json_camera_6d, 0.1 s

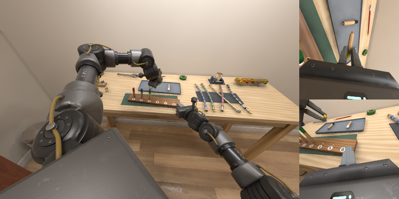R 187 34 733, -20 -35 92, 98 -13 16, 0. L 55 -117 813, 22 15 96, 37 -93 6, 13. Camera 534, 0 -76 -65
{"right": {"position": [0.187, 0.034, 0.733], "rotation": [-0.064, -0.927, -0.369, 0.979, -0.130, 0.159], "gripper": 0.000}, "left": {"position": [0.055, -0.117, 0.813], "rotation": [-0.900, -0.347, 0.263, 0.374, -0.926, 0.058], "gripper": 0.013}}

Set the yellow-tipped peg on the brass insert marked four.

{"right": {"position": [0.189, 0.039, 0.738], "rotation": [-0.067, -0.934, -0.351, 0.979, -0.130, 0.158], "gripper": 0.000}, "left": {"position": [0.055, -0.112, 0.806], "rotation": [-0.947, -0.187, 0.262, 0.215, -0.973, 0.081], "gripper": 0.008}}
